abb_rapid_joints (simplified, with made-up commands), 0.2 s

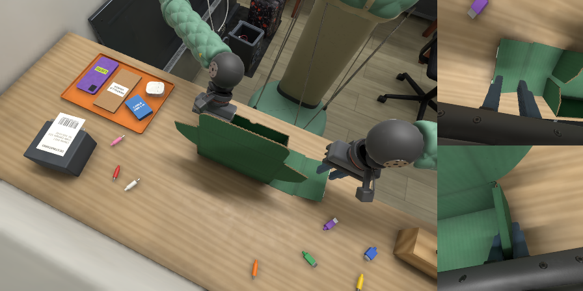R joints 35 42 -52 118 29 -82 49, 736 -170 23, 52 5 -85, 13 -99 2, 9. L joints 84 50 -101 116 81 -71 75, 676 166 82, 1 -13 -99, 13 -98 13, 26. Torso joints 739. Base. Camera 1015 1 677, -38 -17 -91, -52 85 6
T_ROB_R: MoveAbsJ [35.4,41.9,-52.0,117.6,29.0,-82.4,49.5], v10, fine, tool0;
T_ROB_R: g_MoveTo 9.3;
T_ROB_L: MoveAbsJ [83.9,49.8,-100.5,116.0,81.5,-70.6,74.7], v10, fine, tool0;
T_ROB_L: g_MoveTo 26.0;
Set_torso [739.3];
Set_base [0.0,0.0,0.0];

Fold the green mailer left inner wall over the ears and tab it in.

T_ROB_R: MoveAbsJ [35.1,41.8,-52.5,117.5,26.9,-81.9,49.8], v20, fine, tool0;
T_ROB_R: g_MoveTo 7.4;
T_ROB_L: MoveAbsJ [80.6,55.9,-100.7,116.2,82.1,-61.4,68.2], v300, fine, tool0;
T_ROB_L: g_MoveTo 5.5;
Set_base [0.1,0.0,-0.1];
